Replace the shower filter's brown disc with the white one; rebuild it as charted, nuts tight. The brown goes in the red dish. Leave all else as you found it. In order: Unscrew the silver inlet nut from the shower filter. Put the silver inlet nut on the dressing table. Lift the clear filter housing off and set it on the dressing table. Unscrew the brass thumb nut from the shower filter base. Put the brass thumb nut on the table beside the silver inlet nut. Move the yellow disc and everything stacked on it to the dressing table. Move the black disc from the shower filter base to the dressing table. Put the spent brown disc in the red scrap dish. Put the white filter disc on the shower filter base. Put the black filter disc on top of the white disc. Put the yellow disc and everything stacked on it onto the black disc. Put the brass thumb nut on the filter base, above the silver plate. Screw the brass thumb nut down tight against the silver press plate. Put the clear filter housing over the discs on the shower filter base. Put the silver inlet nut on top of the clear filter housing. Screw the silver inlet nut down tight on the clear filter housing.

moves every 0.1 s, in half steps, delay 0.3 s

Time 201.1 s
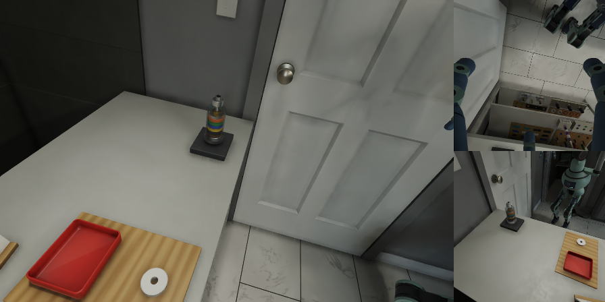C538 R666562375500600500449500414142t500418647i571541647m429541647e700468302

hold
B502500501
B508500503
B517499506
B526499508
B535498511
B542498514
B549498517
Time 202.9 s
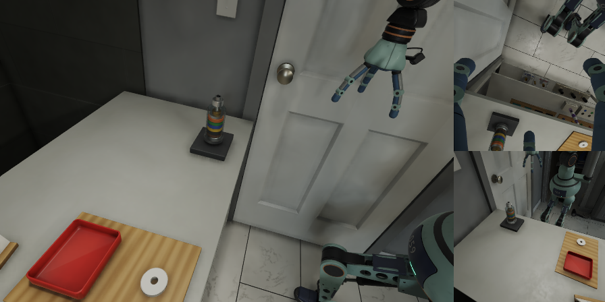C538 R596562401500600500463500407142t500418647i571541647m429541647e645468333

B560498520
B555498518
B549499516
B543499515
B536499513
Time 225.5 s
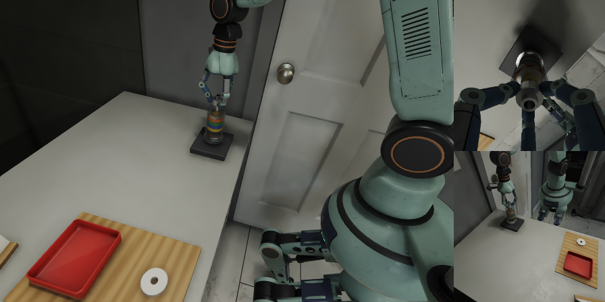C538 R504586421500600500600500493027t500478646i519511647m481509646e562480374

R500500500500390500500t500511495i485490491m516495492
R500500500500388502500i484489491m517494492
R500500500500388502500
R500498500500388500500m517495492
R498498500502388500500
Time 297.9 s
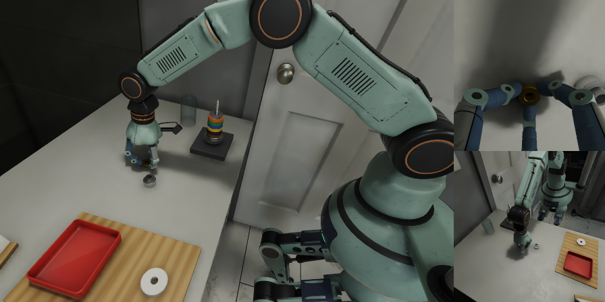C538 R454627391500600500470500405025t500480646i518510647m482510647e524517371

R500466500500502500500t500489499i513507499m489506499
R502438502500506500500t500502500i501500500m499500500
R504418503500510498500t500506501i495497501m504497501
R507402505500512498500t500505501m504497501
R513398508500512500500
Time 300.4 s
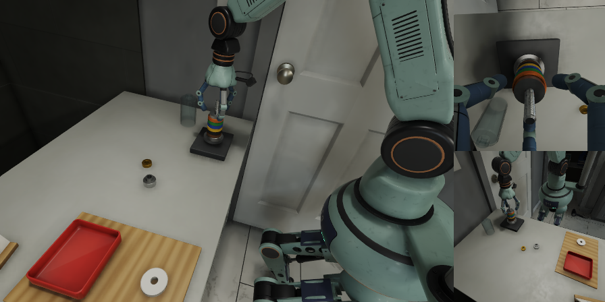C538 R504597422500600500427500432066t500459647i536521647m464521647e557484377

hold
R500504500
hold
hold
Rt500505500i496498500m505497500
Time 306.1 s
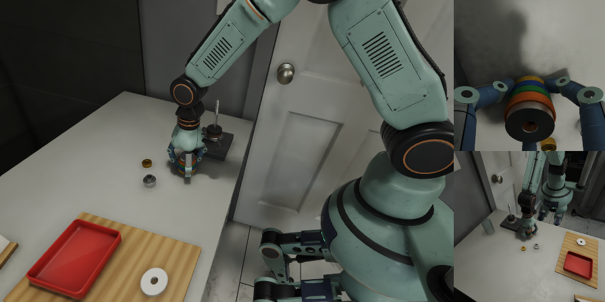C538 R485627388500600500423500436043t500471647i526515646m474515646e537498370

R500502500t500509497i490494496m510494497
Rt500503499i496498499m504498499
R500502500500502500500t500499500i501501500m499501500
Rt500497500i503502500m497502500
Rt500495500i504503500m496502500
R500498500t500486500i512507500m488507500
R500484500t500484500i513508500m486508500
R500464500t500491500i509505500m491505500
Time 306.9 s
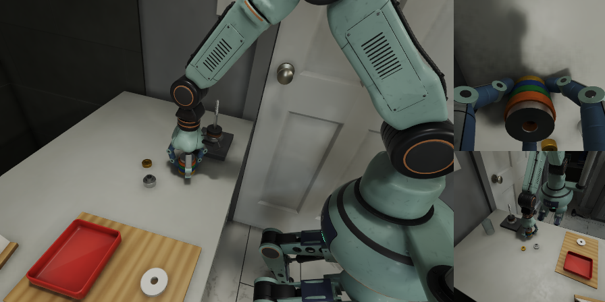C538 R485627388500600500422500437046t500469647i527515646m473516646e537498370

R502434500498498502500t500498500i502502500m498501500
R502412502495498505500t500502500i499500500
R501396504492500509500
R505392507490500510500
R511392516488500512500
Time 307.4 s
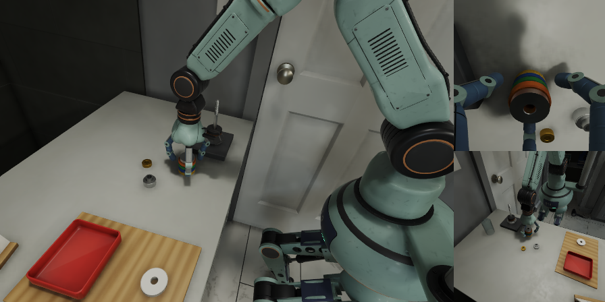C538 R485620388500600500423499436074t500455647i539522646m461523646e541494369

R516396527488500512500
R523402543490500512500
R531416556490500512500
R543434570490500510500
R551452582490500510500
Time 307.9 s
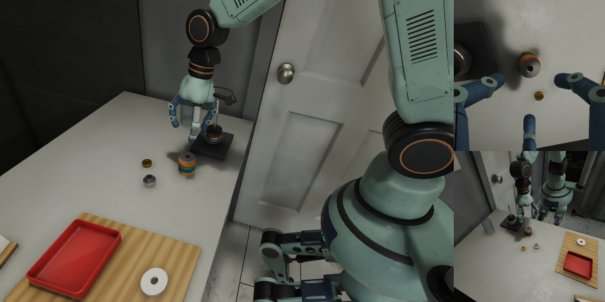C538 R487591391489599491424486437072t500456647i538522646m462522647e558480367

R556476591490500512500
R557496593490500512500
R551528582492500509500
R538558561495500507500
R523586534
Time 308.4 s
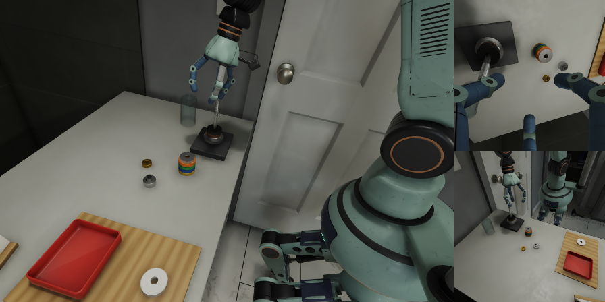C538 R498575410477596481426471439072t500456647i538522646m462522647e569476370

R508604512
R500610500
R500608498
R502594498
R502578498
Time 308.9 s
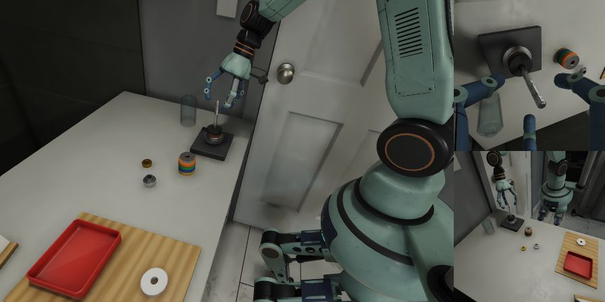C538 R507592424472593476429463441072t500456647i538522646m462522647e564482382

R500554500500502500500
R500534500
R500516500
hold
hold
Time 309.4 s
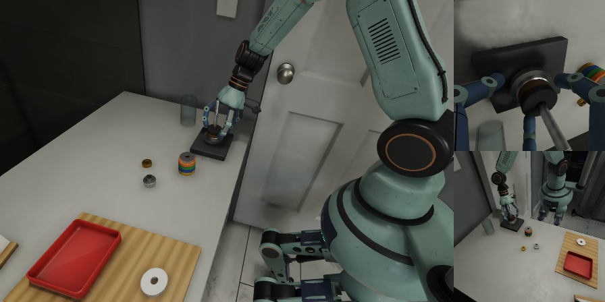C538 R507615424472593476428463441072t500456647i538522646m462522647e556491392

R500500500
Rt500506500i495497500m505497500
R498500500500498500500t500512500i490494500m510494500
R496498499t500512500i490494500m510494500
R496500499t500511500i490494500m510494500
R498500500t500502499i496498499m504498499
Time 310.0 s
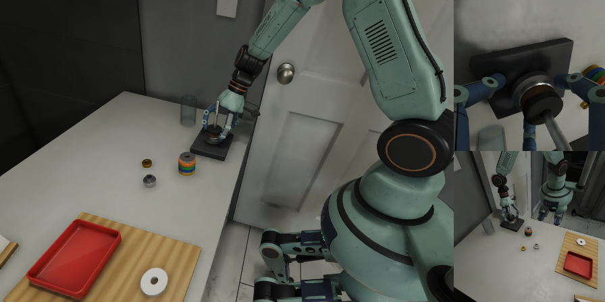C538 R507617424472593477428463441067t500459647i536521646m464521647e555492393

Rt500504498i491495497m509495497
Rt500508496i484492494m515492494
Rt500509497m516492494
Ri484493494
hold
hold
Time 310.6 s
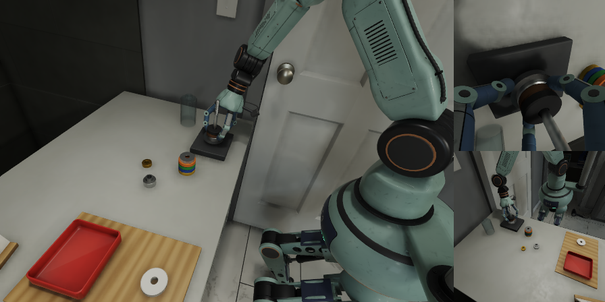C538 R506617424472593476429463440049t500470645i531516646m470516647e555493393

Ri484495495
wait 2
Ri484496495
R500498500
R500496500
R500494500
R500492500m516494494
R500492502
R500490502i484497495m516496494
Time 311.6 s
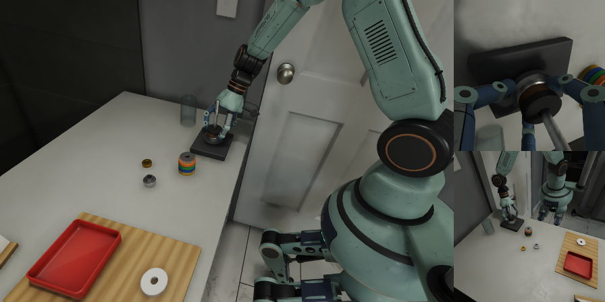C538 R506617424472593476429463440047t500471645i530515646m471515646e555493393

R500490500
R500490500m516497495
R500490500t500505498i483497495
Ri485494495m515495495
hold
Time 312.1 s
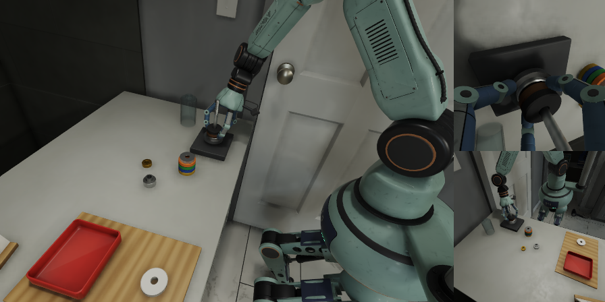C538 R506616424472593477428464440045t500474644i530515646m471514646e556492392

hold
R500500500t500503499
Ri485496495m514496495
hold
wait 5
R502496500t500505498i482494494m517495494
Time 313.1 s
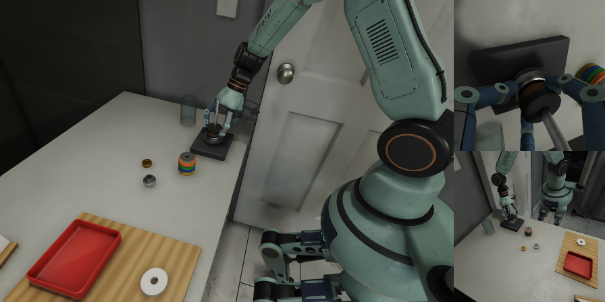C538 R506615424472593476428463440043t500475644i530514646m471513646e556492392

R502492500t500508497i479492492m521493492
R502486500
R502482500m521493491
R502480500i479492491m521493491
R502478500t500501499
R502476500m522494491
R502470502i479493491
R502474502i479494492
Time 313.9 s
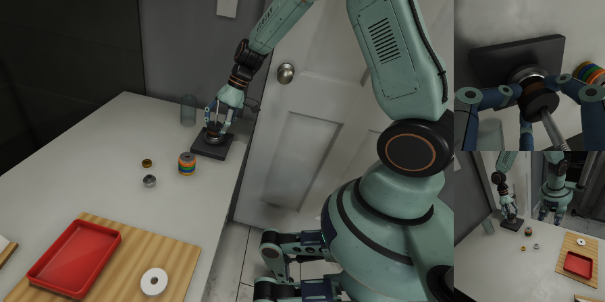C538 R506613424472593476429463441038t500481642i529512646m471511646e557491391

R504482503
hold
R502492502
hold
hold
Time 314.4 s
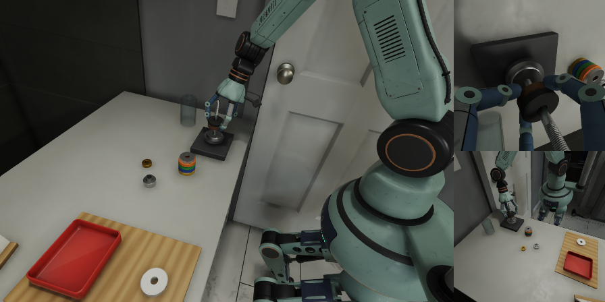C538 R506608424472593477428464441038t500480641i529511646m471510646e559488389

R502500500i484495494m516495494
Rt500501500i494498499m506499499
R500498500t500499500i501501500m499501500
Rt500497500i503502500m497502500
Rt500495501i504503500m496503500
Rt500485503i507508500m492508500
Rt500484504m495508501
Rt500486503i503506500
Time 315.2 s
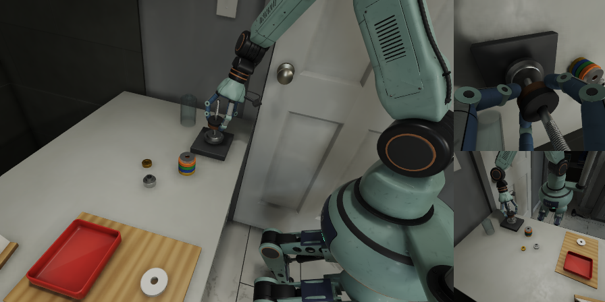C538 R506608424472593477428463441042t500479642i531512646m469511646e559488389

Rt500492502i500503500m500503500
hold
R500500498502500498500m500501500
R499494496508500489500m500501500
R495488493516500480500t500499500
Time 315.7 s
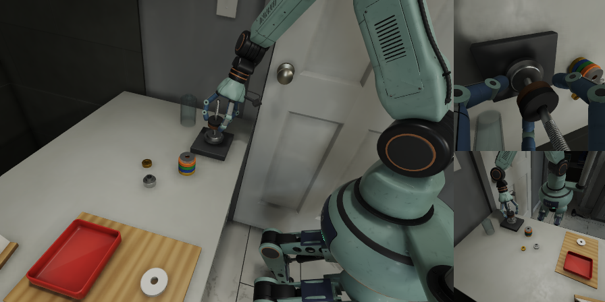C538 R506608424472593477428463440065t500461646i537520646m464519647e559488389

R489484492520500475500
R490484490523500471500
R489484492523500473500
R491486492520500477500
R497492495513502486500
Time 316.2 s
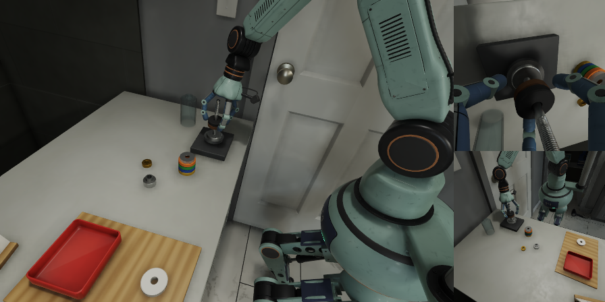C538 R505606423484598486425479438067t500459646i536521646m464520646e558486384

hold
hold
hold
Rt500504500i496498500m504498500
hold
